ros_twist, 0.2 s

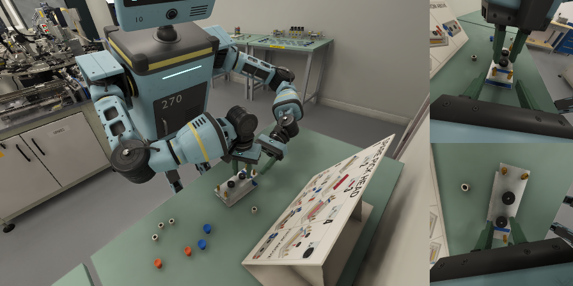R 475 -28 921, 1 0 -100, -90 -44 -1, 34. L 474 41 906, 2 -93 -38, -100 -1 -1, 64. Base. Camera 815 -382 1424, -64 48 -60, 64 76 -9

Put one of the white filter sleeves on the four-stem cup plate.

right_twist: {linear: {x: 0.002, y: 0.000, z: 0.010}, angular: {x: 0.00, y: 0.00, z: 0.00}}
right_gripper: {position: 0.034}
left_twist: {linear: {x: 0.002, y: 0.011, z: 0.005}, angular: {x: 0.00, y: 0.00, z: 0.00}}
left_gripper: {position: 0.064}
cmd_vel: {linear: {x: 0.000, y: 0.000}, angular: {z: 0.00}}
